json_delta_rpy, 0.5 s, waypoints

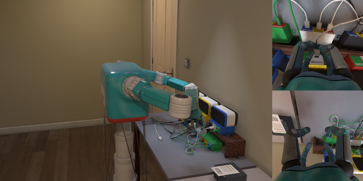R 349 -331 215, 16 2 -99, 62 78 12, 55, tips 0 -34 123, 34 0 123, 0 34 123, -34 0 123. L 509 23 131, 20 3 -98, -78 61 -14, 11, tips 0 4 121, 11 0 119, 0 -20 123, -18 0 122. Base. Camera -276 -1568 816, 22 94 -27, 97 -23 -1

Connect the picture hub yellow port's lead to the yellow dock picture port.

{"right": {"position": {"x": -0.1, "y": 0.2, "z": 0.5}, "thumb": {"thumb_x": 0.0, "thumb_y": -0.9, "thumb_z": -0.1}, "index": {"index_x": -0.3, "index_y": 0.0, "index_z": -0.1}, "middle": {"middle_x": 0.0, "middle_y": 0.2, "middle_z": -0.1}, "ring": {"ring_x": -0.3, "ring_y": 0.0, "ring_z": 0.0}}, "left": {"position": {"x": 14.5, "y": 0.7, "z": -4.0}, "rotation": {"roll": -0.1, "pitch": -0.7, "yaw": -4.7}, "grip": 0.00, "thumb": {"thumb_x": 0.0, "thumb_y": -14.1, "thumb_z": -9.7}, "index": {"index_x": -16.9, "index_y": 0.0, "index_z": -11.0}, "middle": {"middle_x": 0.0, "middle_y": 29.1, "middle_z": -17.2}, "ring": {"ring_x": 24.9, "ring_y": 0.0, "ring_z": -14.6}}}
